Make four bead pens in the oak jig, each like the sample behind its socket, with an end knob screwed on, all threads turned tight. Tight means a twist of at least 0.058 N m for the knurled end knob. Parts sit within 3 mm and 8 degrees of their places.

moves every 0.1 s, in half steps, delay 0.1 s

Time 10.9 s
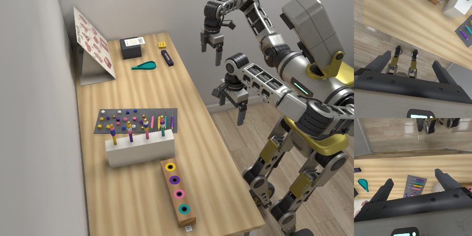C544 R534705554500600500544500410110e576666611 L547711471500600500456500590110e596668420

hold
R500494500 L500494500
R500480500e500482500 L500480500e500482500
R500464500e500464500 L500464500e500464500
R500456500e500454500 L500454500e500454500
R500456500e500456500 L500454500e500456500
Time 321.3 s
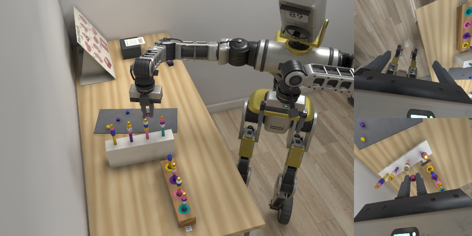C544 R475718472499600500599501484016e486687537 L582698440500600500404500528110e653655442

R570548422498526500500e504512439
R556562437498522500500e505518452
R537566457500516500500
R518558477500512500500
R506544493
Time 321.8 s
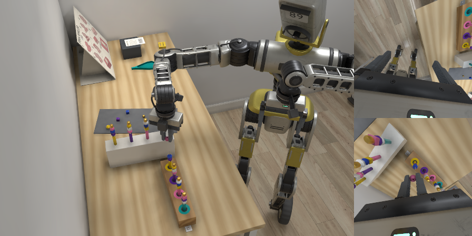C544 R490731456499600501594501467016e487691526 L582698440500600500404500527110e653655442

R500526498
R500510502
R500502500
hold
R500500500
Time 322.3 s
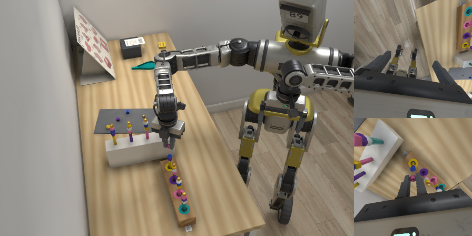C544 R490737455499600500593501464016e487692526 L582698440500600500404500528110e653655442

R500506502
R500520502
R500528500
R500528500
R500522500
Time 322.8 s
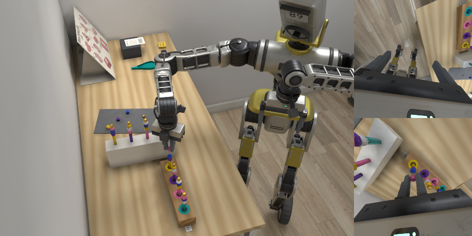C544 R490741455499600500593501464016e487693527 L582698440500600500404500528110e653655442

R500516500
R500516500
R500522500
R498524500
R499516498
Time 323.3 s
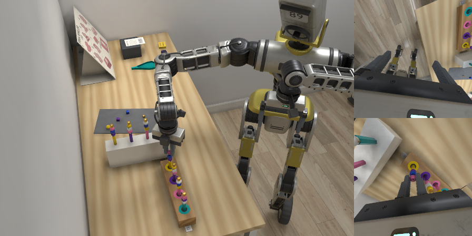C544 R490747455500600500593501464016e487695527 L582698440500600500404500528110e653655442

R500508500
hold
hold
hold
R500502500500500500510
R500502500500500500507
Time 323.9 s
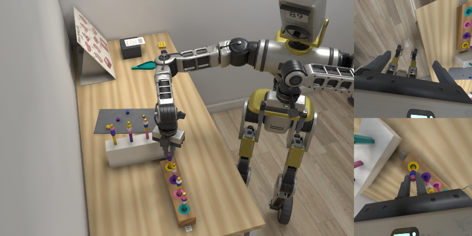C544 R490749455499600500593501464016e487696527 L582698440500600500404500528110e653655442

hold
hold
R500488500
R500468500
R509444504
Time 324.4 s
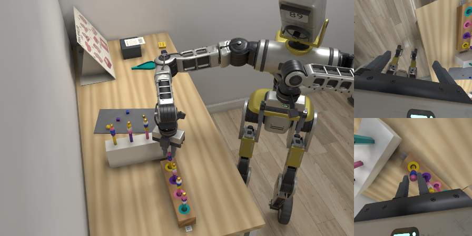C544 R490747455500600500593501464023e487695527 L582698440500600500404500528110e653655442

R525426514500496500500
R535416535500492500500
R534412557500490500500
R524420582500488498500
R510432599500486498500
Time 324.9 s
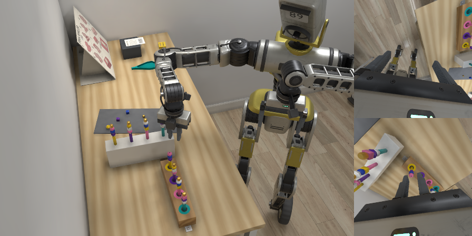C544 R497728462499600500595501469023e486691532 L582698440500600500404500528110e653655442

R497450612500486498500
R483468619502486499500
R472484621502484500500
R464498619500482500500e540488628
R459514616500482498500
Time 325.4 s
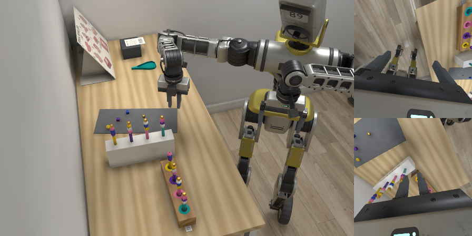C544 R494716495499600500599501484023e492684567 L582698440500600500404500528110e653655442

R452526610500484498500
R447538605502484500500e566478595
R444548598502482500500
R440560589500482500500
R439572578500484500500
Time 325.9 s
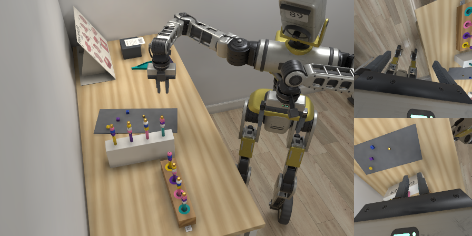C544 R482724521500600500600500498023e506681588 L582698440500600500404500528110e653655442

R439582568500484500500
R440592554500484502500
R440600539501486502500e491518494
R443604526501488502500
R450600513500490502500
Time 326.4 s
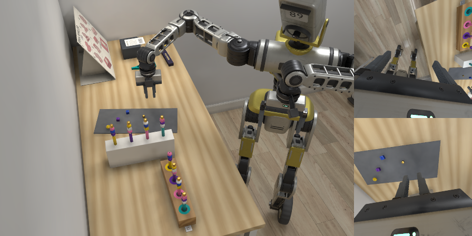C544 R465748538500600500599500512023e511683594 L582698440500600500404500528110e653655442

R460586503500492502500
R472566496500494500500
R487546495
R497526497
R500510498500500502500
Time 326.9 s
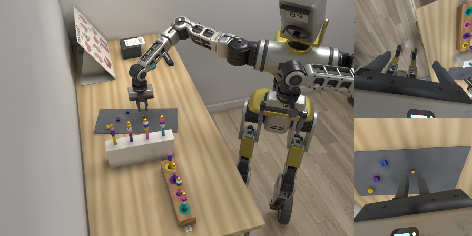C544 R456769540500600500598500519023e504686586 L582698440500600500404500528110e653655442

hold
hold
hold
R500514500
R500528500
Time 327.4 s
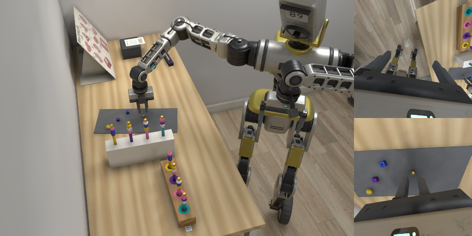C544 R456771540500600500598500519023e504686586 L582698440500600500404500528110e653655442

R500532500
R500530500
R500522500
R500516500
hold
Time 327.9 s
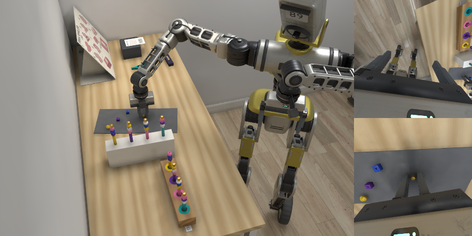C544 R456778540500600500598500519023e502687584 L582698440500600500404500528110e653655442

hold
hold
R500500500500500498485
hold
hold
hold
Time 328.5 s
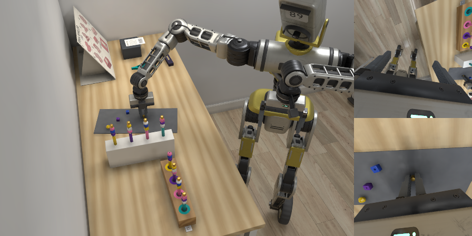C544 R456778540501600500598499519012e501687583 L582698440500600500404500528110e653655442

R500488500e506504508
R500468500e510500517
R512446501500492500500e520494527
R536430502500476500500
R559420495500458500500
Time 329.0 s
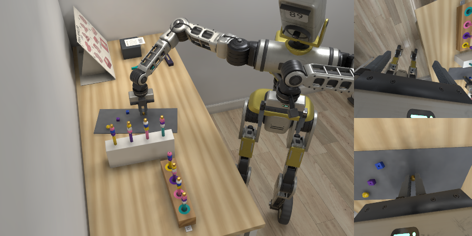C544 R458770540500600500597500524012e506686589 L582698440500600500404500528110e653654442

R572414482500444500500
R574418466500436500500
R573428451500432498500e510494509
R567438442500432498500
R562446434500432498500
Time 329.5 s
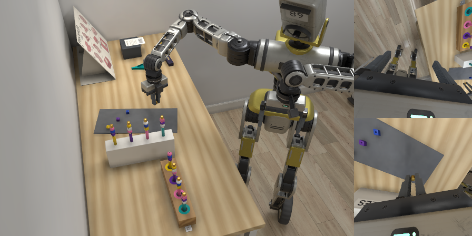C544 R477749532500600500570500571012e511682594 L582698440500600500404500527110e653655442

R558456429500432498500
R552464426499432498500
R547468423498432500500e455512448
R543472420498432500500e449518435
R538474416500434500500
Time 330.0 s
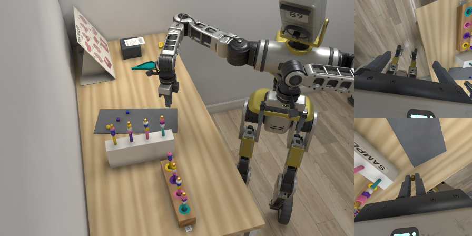C544 R490738514500600500520500598012e503683585 L582698440500600500404500528110e653655442

R534478414500434500500
R531482411498434500500
R528486406498434500500
R523490401500434500500
R516494395500432500500
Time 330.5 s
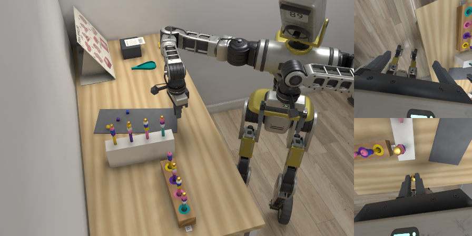C544 R500732487500600500452500588012e488686555 L582698440500600500404500528110e653655442

R501500389498434500500
R485506386498434500500
R468512398498442500500
R452518425498454501500e505504435
R451522456498470501500e504500466
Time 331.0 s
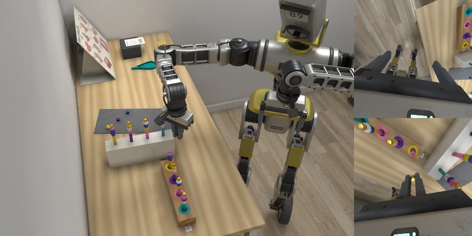C544 R498733461501600501414501550012e486689532 L582698440500600500404500528110e653655442

R466520480498486501500
R483516494500496502500
hold
R498502501500500500500
hold
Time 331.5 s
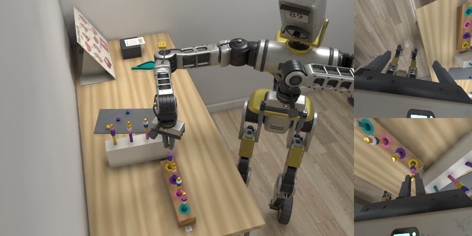C544 R490737455500600500407500537012e487690527 L582698440500600500404500528110e653655442

hold
R502512500
R501524502
R501526502
R500522502
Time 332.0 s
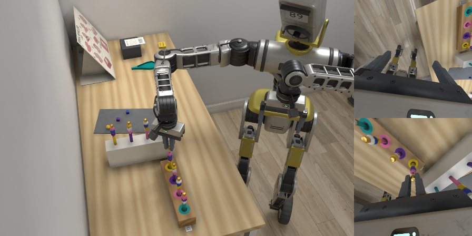C544 R491741455500600500407500537012e487691527 L582698440500600500404500528110e653655442

R500518500
R500514500
R500508498
R499504498
hold
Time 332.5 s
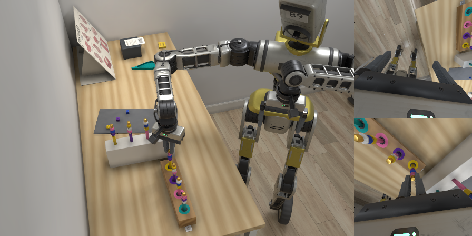C544 R491744455500600500407500537012e487692527 L582698440500600500404500528110e653655442

R500502500
hold
hold
R500502500500548500500
R500502500500594500500
R500502500500612500500
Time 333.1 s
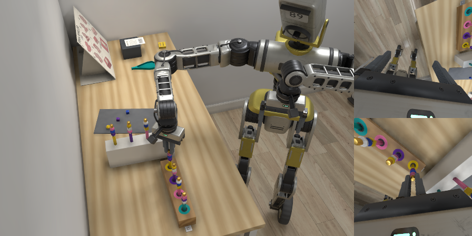C544 R490744455500600500413500549012e487692527 L582698440500600500404500528110e653655442

R500502500500614500500
R500502500500614500500e500498502
R498502500500614500500
R498502500500614500500
R500502500502614500500
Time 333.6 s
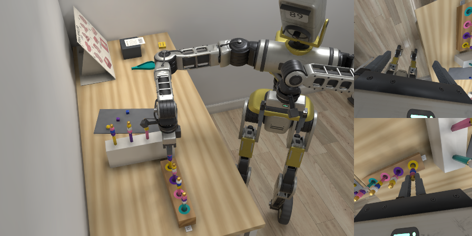C544 R490744455500600499511500599012e487692528 L582698440500600500404500528110e653655442

R500502500502614500500e500498500
R500502500500614500500
R500502500500614500500
R500502500500614500500
R500502500502614500500
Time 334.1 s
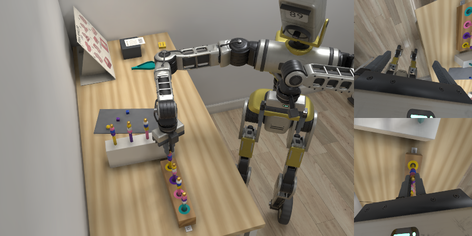C544 R490744455500600500592500539012e487693527 L582698440500600500404500528110e653655442

R500502500502614500500e500498500
R498502500500614500500
R498502500500614500500
R500502500500616500500
R500502500500616500500
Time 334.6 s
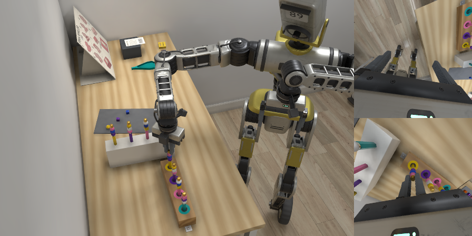C544 R490744455500600500578500438012e487693527 L582698440500600500404500528110e653655442

R500502500502614500500e500496502
R498502500502614500500
R500502500500614500500
R500502500500614500500
R500502500500614500500
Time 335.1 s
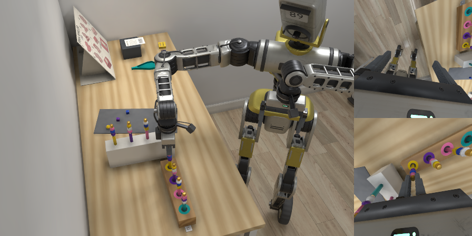C544 R490744455500600500483500401012e487693527 L582698440500600500404500527110e653655442

R500502500502614500500
R500502500502614500500e500496502
R500502500500606500500
R500502500500566500500
R500502500500524500500
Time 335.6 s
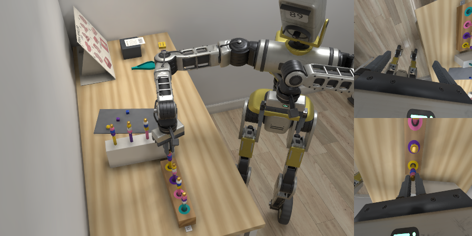C544 R490744455500600500411500455012e487693527 L582698440500600500404500528110e653655442

hold
hold
R500502500500500500510
R500502500500500500507
hold
